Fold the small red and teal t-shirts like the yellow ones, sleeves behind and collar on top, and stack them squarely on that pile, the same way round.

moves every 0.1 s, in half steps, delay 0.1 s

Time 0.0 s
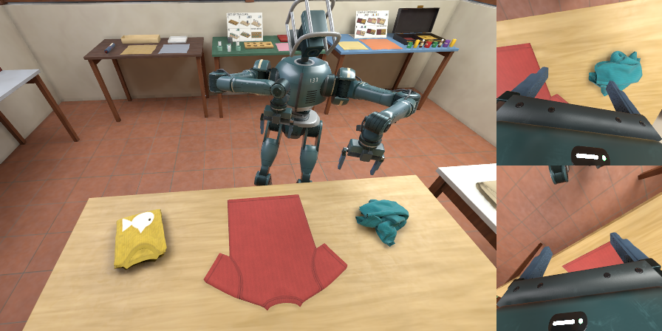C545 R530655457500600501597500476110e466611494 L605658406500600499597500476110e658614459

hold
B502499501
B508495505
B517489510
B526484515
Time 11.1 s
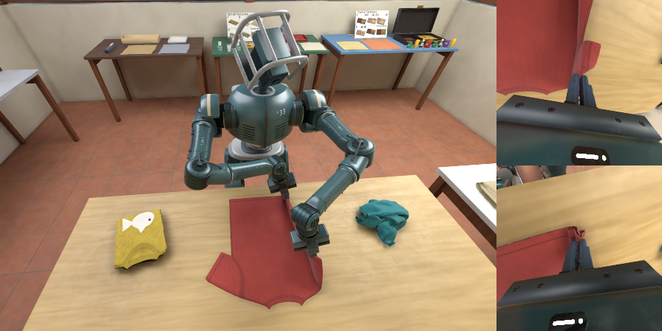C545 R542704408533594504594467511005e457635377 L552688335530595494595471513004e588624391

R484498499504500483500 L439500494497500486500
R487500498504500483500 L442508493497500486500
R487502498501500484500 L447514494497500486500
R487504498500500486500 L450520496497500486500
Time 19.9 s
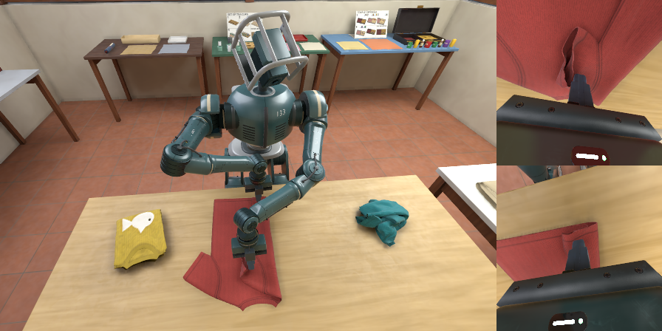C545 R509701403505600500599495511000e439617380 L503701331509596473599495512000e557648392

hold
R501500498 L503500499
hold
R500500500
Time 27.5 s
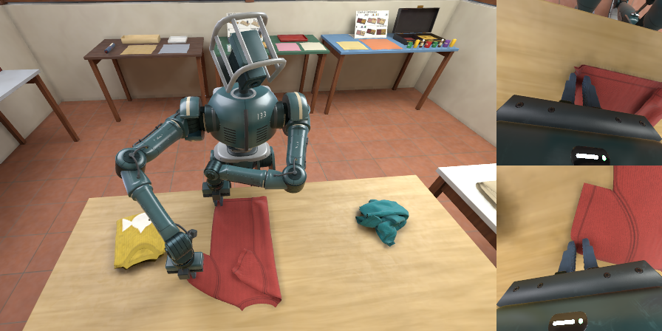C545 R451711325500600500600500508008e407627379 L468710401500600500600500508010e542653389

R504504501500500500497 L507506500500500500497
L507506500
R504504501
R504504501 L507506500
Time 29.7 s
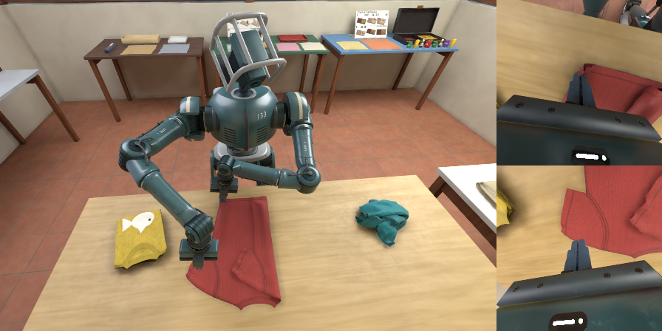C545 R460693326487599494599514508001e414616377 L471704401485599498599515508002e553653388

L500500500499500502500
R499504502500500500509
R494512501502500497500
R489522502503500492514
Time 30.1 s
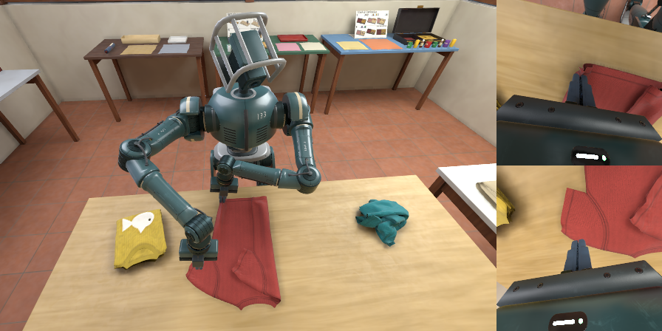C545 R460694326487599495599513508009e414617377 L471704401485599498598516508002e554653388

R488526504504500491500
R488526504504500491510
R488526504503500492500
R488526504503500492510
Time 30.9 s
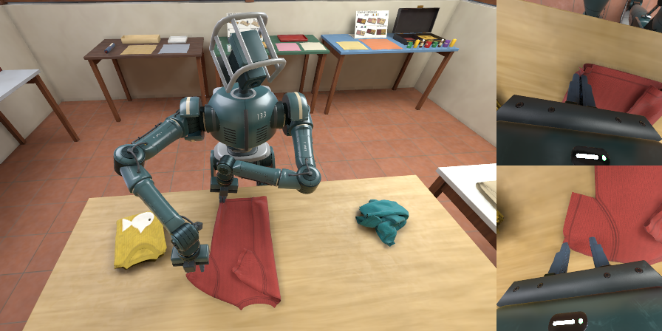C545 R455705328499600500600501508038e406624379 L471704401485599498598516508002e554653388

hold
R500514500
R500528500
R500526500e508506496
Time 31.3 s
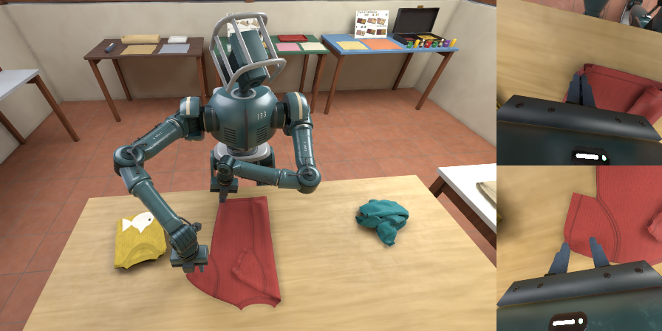C545 R455706328500600500600500508038e407625379 L471704402485599498598516508002e554653388

R500516500
R500512500
R500512500
R500508500
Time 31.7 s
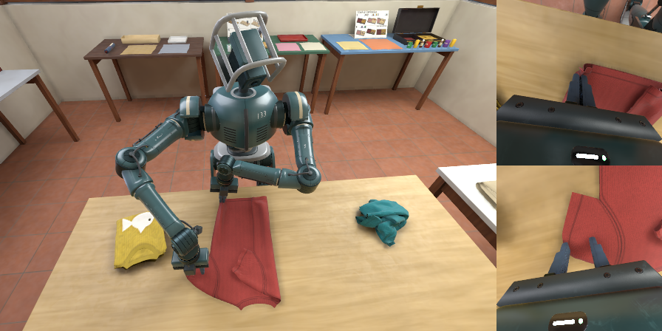C545 R455711328500600500600500508038e408626378 L471704402485599498598516508002e554652388

R500504500
hold
hold
R502504501500500500495
R503504499500500500490
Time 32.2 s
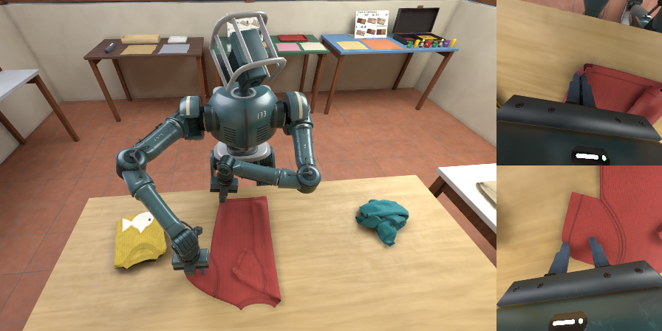C545 R455711328500600500600500508037e408626378 L471704402485599498598516508002e554652388

R504504501
R504504501500500500496
R506504502
R506504502500498500495
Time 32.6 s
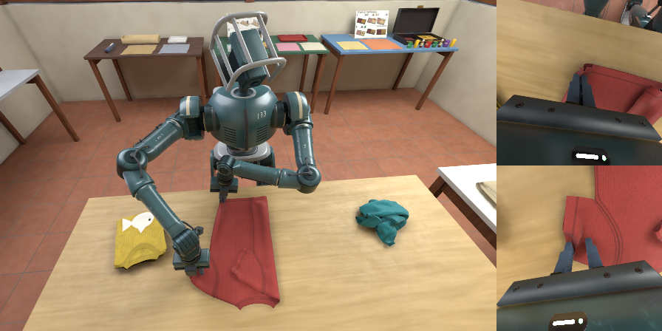C545 R456711328500600500600500508024e408626378 L471704402485599498598516508002e554652388

R506504502
R504504501500500500495
R506504502
R506504502500500500496
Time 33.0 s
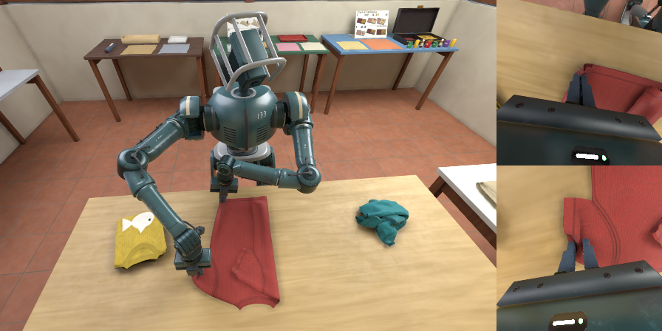C545 R457711328500600500600501508014e409626378 L471704402485599498598516508002e554652388

hold
R503504502501500498497
R506504502
R506504502500500500495
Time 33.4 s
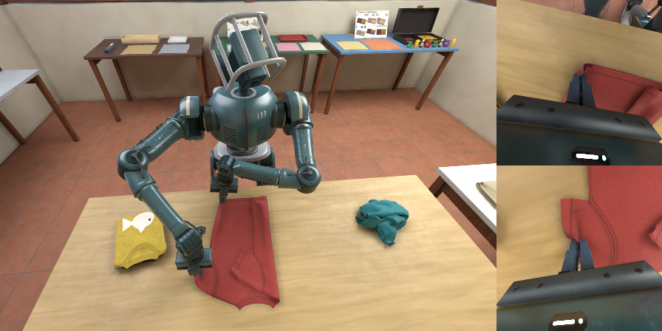C545 R458711328500600500600500508005e410627377 L471704402485599498598516508002e554652388

R506504502
hold
R502504501
hold
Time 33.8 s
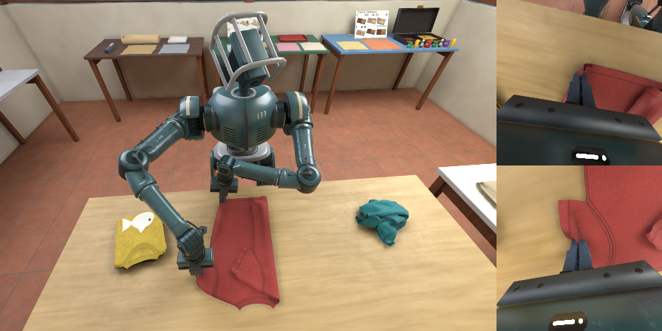C545 R459711328500600499600500508003e410627377 L471704402485599498598516508002e554652388

R502504501
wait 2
R502490501501500503500
R503476502499500504500
R506468502498500506500
R509466501497500508500
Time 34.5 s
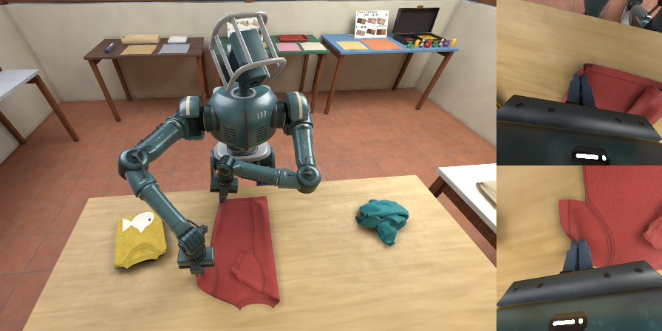C545 R459709328498600499600502508003e410625377 L471704401485599498598516508002e554652388

R514464500496500509500
R519462503496500509500
R524460504496500509500 L506496502501500506500e517512504
R531460504496500509500 L513490502500500512500e533512505
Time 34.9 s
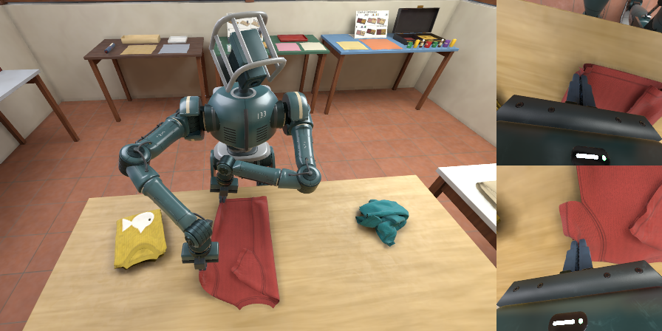C545 R463700329491600496599509508003e415619376 L471704402484599498598516508002e555653388

R541462503496500509500 L518486502497500515500
R547464505497500512500 L519488500497500515500
R552470505497500512500e557474494 L519490500500500514500
R558474507495500511500 L521492502500500514500
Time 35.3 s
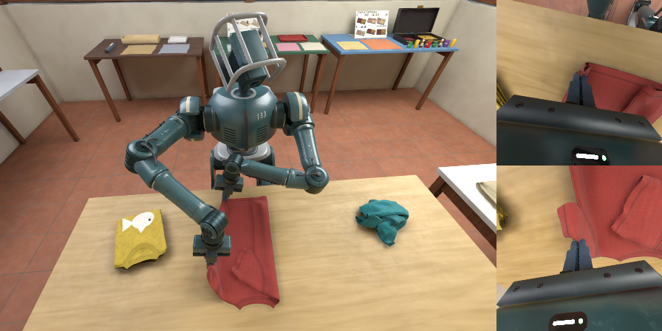C545 R472692330483598494598518507003e425614375 L475701402474596497596527507002e565655390

R561480506495500511500 L522494503497500515500
R562486507495500511500 L522496503497500515500
R565494507495500511500 L522500503499500516500
R565500507495498511500 L522502503500500514500
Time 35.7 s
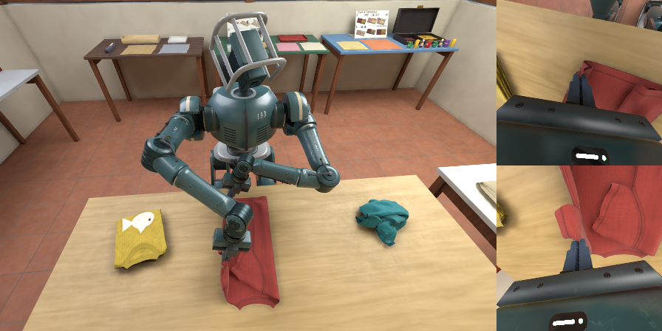C545 R486688331475596490596526507003e440613374 L480700402463593496592538507002e576657393

R562508507494500513500 L521504502498500513500
R558516507494500513500 L518506502497500515500
R553522504495500511500 L518508502497500515500
R547526505498500511500 L516510501498500513500
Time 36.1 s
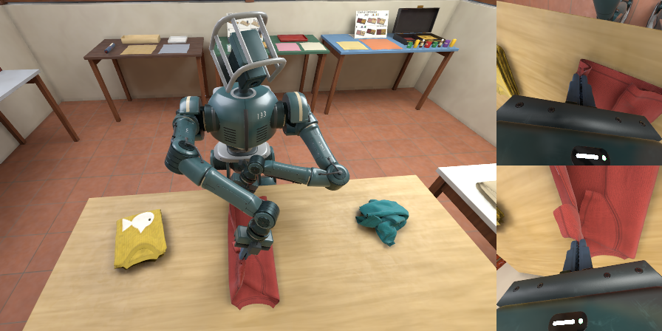C545 R499690332466593486593535506003e457617375 L485700403453588494588548507002e586660399

R540530505496500509500 L513512502498500513500
R534532503495500511500 L511512502498500513500
R528534501496500509500 L509512501500500512500
R522534503496500509500e538546515 L507512500500500512500
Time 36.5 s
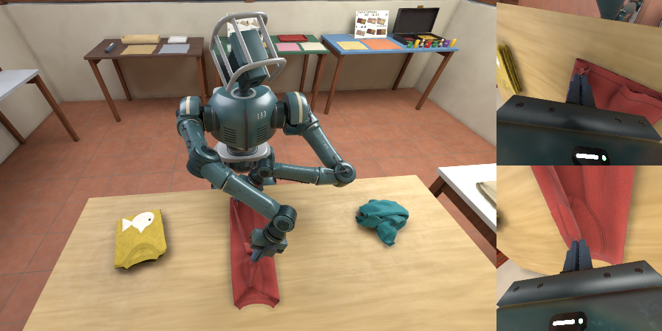C545 R508696333459590484590543504003e470625379 L487703403444583493583556506002e594662405

R514534500495500508500 L504512501498500511500
R510534499496498507500 L502512501499500509500
R507530500498498506500e520536513 L502512501499500509500
R504524501498500506500e516534513 L503510499500500507500
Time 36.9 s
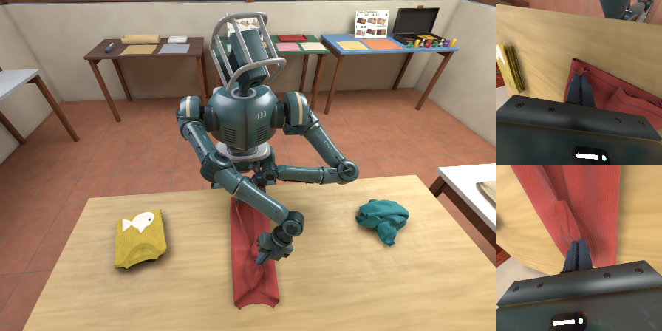C545 R510703333454587481588547504003e475632381 L488705403439579493579562505002e597664409

R500514500 L501506498499500504500
L500502500
hold
hold
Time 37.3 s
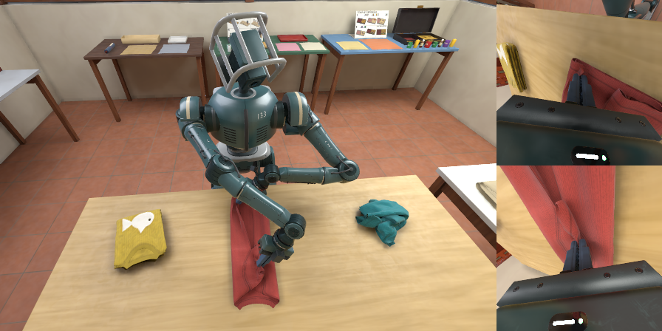C545 R511706333452586481587550503003e477636382 L489707403436576492576564505002e599665411

R493502500501500498500 L497500501501500496500
R487502498502500497500 L496502499500500493500
R482500498503500495500 L494502498501500491500
R482500498503502495500 L496500499501500491500
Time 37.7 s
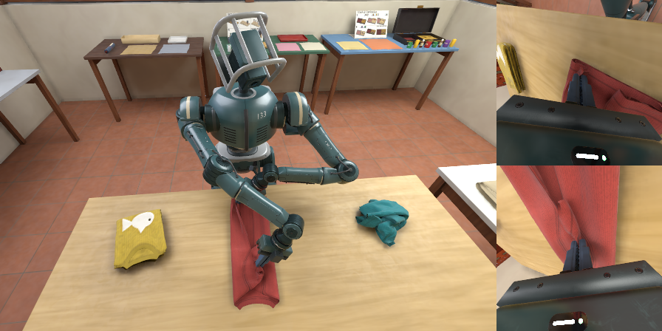C545 R509707333454587482588548504003e473635380 L488707403439579493579562505002e596665409

R484500499503502495500 L496500499501500491500
R484502499503500495500 L496502499501500491500
R484502499503500495500 L496502499501500491500
R484500499503500495500 L497500498501500491500
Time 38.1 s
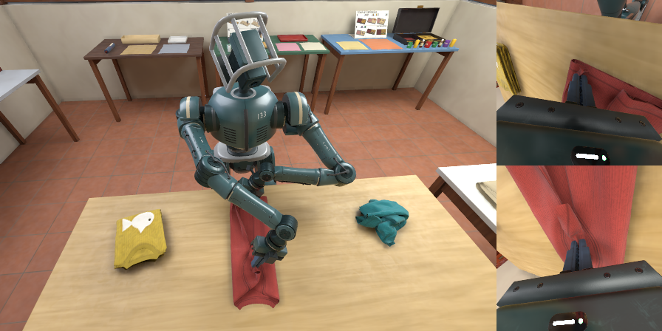C545 R505707333457589484590544504003e467633377 L487707403444583493583556506002e592664405

L498500499
R497500501
hold
hold
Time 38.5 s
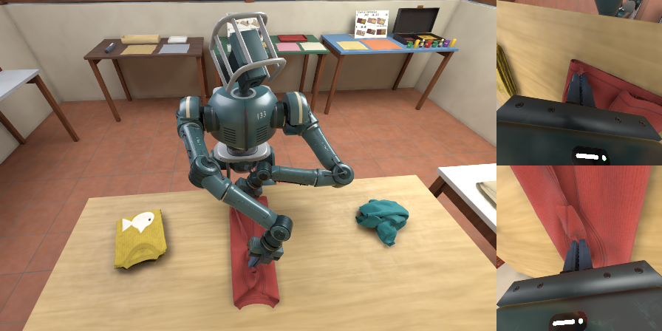C545 R504707333459590485590542505003e465633377 L487707403447585494584553506002e591664404

hold
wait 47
R512502500501500496500 L502500501502500494500
R522502503501500491500 L504500501502500487500
R524502504500500488500 L506500499501500484500
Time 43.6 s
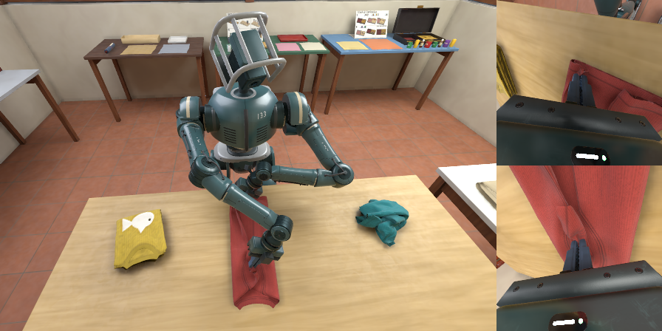C545 R506707333461591485591540505003e466633377 L487707403450586494586551506002e589663402

R521502502500498488500 L507502500501500484500
R516502501502498489500 L504502501503500485500
R512502500502500489510 L503500499503500485510
R507502500502500487505 L502498501502500482506
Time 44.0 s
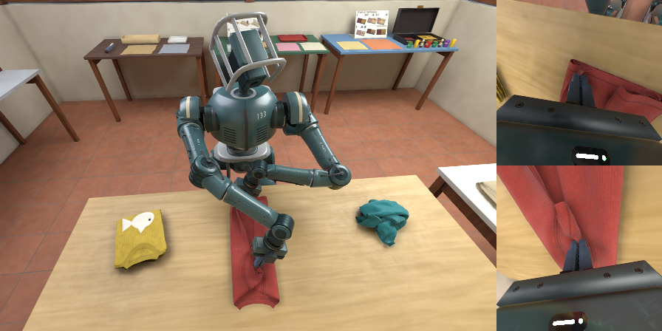C545 R510707333468594486594533506005e464633376 L488707403460592495591540507002e584661398

R503500499502498482505 L502500501503500478512
R503498499502498482500 L500500500504500476500
R503500499502500482500 L501500498503500478500
R509500501501500484500 L504500501502500482500
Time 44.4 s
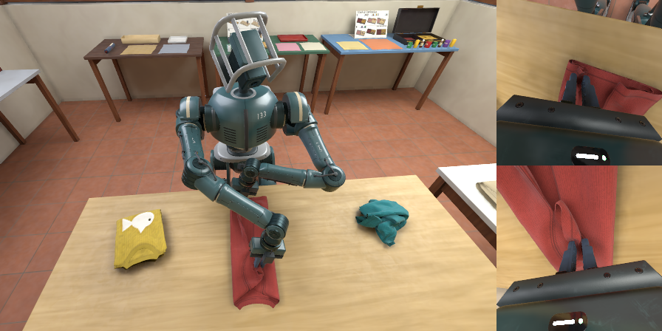C545 R511708333481597487598520507014e457632374 L488707403476597497597524508014e575657393

R512500500500500488500 L506500502502500487500
R518500502498498492500 L512500500500500488500
R525500502498498492500 L516502501500500488500
R529500503499500490500 L518502502502500489500
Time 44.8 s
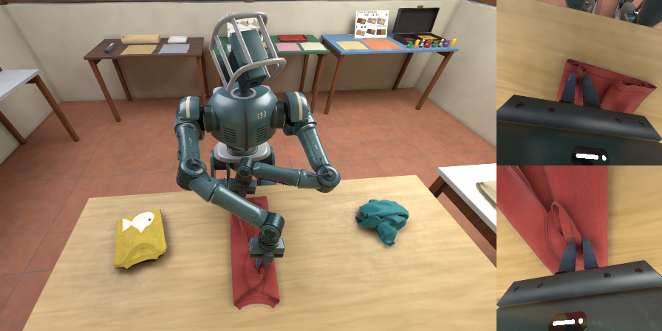C545 R514707334489599487599512508014e456632374 L490707403486599498599514508014e572656392

R532500502499500490500 L521502502502500489500
R532500502501500491500 L522502503502500489500
R532500502501498491500 L524500504500500488500
R528500501499498490500 L524500504500500488500
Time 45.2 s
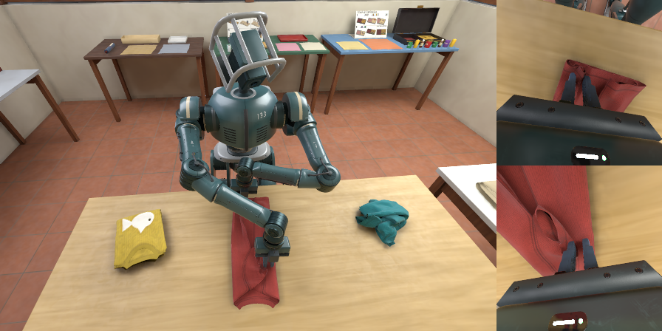C545 R520707334495599487600506508014e458633374 L494708403493600499599507508014e572655391

R522498503498500492505 L522500503501500491505
R518492502496500492500 L522494500
R518486502496500492505 L522484500501500498506
R513474502496500492500 L523472498
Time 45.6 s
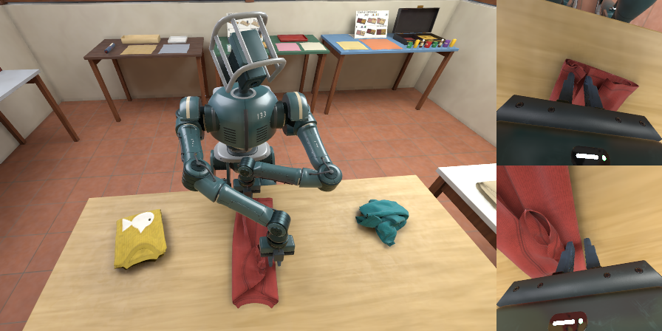C545 R526706335503599485600499508023e458633374 L500707404499600500600501508023e575652391

R511464502494500494506 L525462495500500500506
R509456501494498494500 L526456493
R509456501494498494500 L524454492
R504472501 L517472497
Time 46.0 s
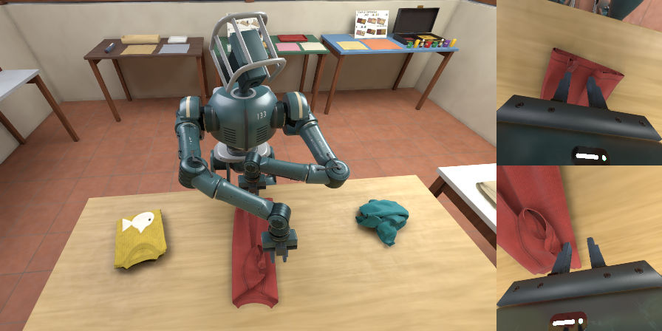C545 R528698335508598481599494509030e456628374 L505698403499600500600501508031e581647392

L506490499
hold
hold
R475502498502502501492 L514498497
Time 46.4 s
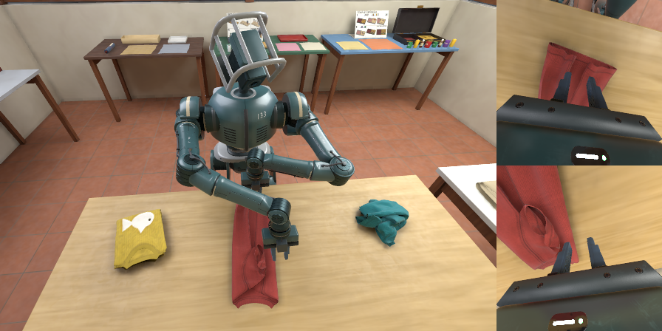C545 R528696335509598480599493509030e455627374 L507696402499600500600501508031e581646392

R451504494505504503485 L529496495
R445508493507506504500 L533494493
R450510496507506504488 L533494493
R456512498507504504500 L535494494
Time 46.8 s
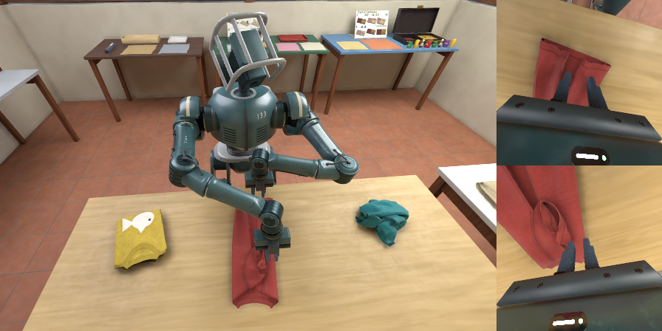C545 R520697334506598483600495506015e449627373 L512695401499600500600501508031e587645394

R462514496508504505493 L535494494501500498503
R471516497508506505500 L533494493
R481516497507504504500 L533494493500498500500
R488520500503502502500 L535494494
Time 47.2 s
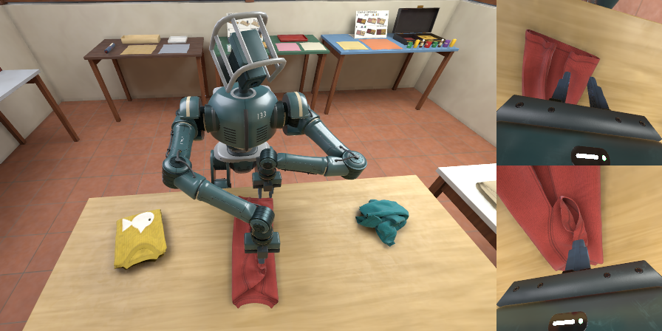C545 R511700333502599489600498502000e445629372 L520693400500600500600500509034e596643400

R494524501 L536494493
R496528499 L534494491
R497528498 L533494493
R498524499 L534494496
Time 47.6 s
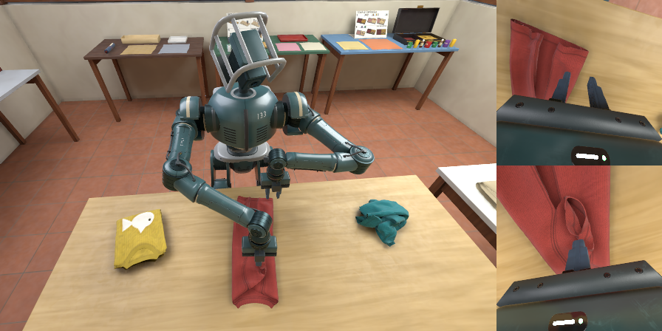C545 R510706333501599490600499501000e445632372 L528692398500600500600500509034e604641405

R500518500 L535494494500500500503
R507510500 L533494493
R514504500497500501500 L533494493
R522502503 L535494494500498500500
